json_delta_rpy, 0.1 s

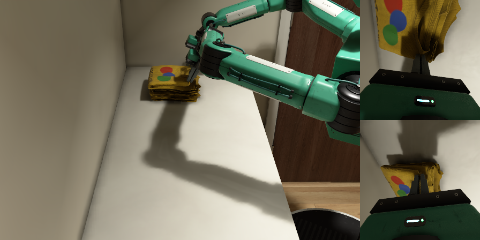R 801 -186 99, 31 27 -91, -78 -47 -41, 4. L 727 -58 101, 40 13 -91, -78 -48 -41, 3. Base. Camera 13 1252 862, 42 -72 -54, -87 -50 -1

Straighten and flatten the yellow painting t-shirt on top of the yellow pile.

{"right": {"position": {"x": -2.0, "y": -0.8, "z": 0.7}, "rotation": {"roll": 0.7, "pitch": -1.3, "yaw": 0.0}, "grip": 0.05}, "left": {"position": {"x": -1.5, "y": -1.0, "z": 0.2}, "rotation": {"roll": 0.8, "pitch": -1.3, "yaw": 0.0}, "grip": 0.04}}
